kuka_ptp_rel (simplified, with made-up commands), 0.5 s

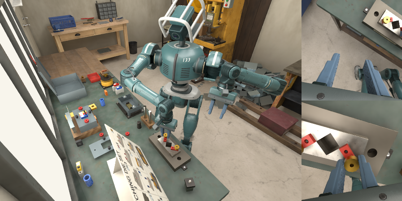R joints 89 0 -98 73 -88 82 75, 463 72 73, 0 1 -100, -3 -100 -1, 25. L joints 84 74 -57 127 -87 100 41, 386 294 251, 30 -5 -95, -20 -98 0, 44. Torso joints 404. Base. Camera 1040 282 788, -71 -36 -61, -44 90 -3

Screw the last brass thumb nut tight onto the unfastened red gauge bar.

R: PTP_REL {A1 0.13, A2 0.03, A3 -0.22, A4 -0.12, A5 0.47, A6 -0.22, A7 58.99}
R: GRIP(0.0)
